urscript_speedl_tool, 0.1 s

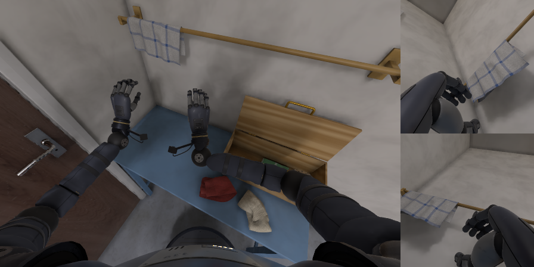R -31 376 462, -11 0 99, 0 -100 0, 38, tips 15 20 124, 21 73 125, 4 73 125, -13 74 121, -28 76 109. L -263 380 528, 21 0 98, 0 100 0, 38, tips 15 -20 124, 21 -74 125, 4 -73 125, -13 -74 122, -27 -76 109. Base. Head 0 52. Camera 720, 0 79 61, 100 0 0

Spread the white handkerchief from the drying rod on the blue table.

speedl(in_tool([0.058, 0.031, 0.066, -0.32, 0.07, -0.13]), a=5) # right
rq_move(155) # right
set_thumb([0.000, 0.000, 0.000]) # right
set_index([0.000, 0.000, 0.000]) # right
set_middle([0.000, 0.000, 0.000]) # right
set_ring([0.000, 0.000, 0.000]) # right
set_little([0.000, 0.000, 0.000]) # right
speedl(in_tool([-0.034, -0.058, 0.062, 0.39, -0.18, 0.00]), a=5) # left
rq_move(153) # left
set_thumb([0.000, 0.000, 0.000]) # left
set_index([0.000, 0.000, 0.000]) # left
set_middle([0.000, 0.000, 0.000]) # left
set_ring([0.000, 0.000, 0.000]) # left
set_little([0.000, 0.000, 0.000]) # left
set_base([0.000, 0.000, 0.00])
set_head([0.00, 0.00])
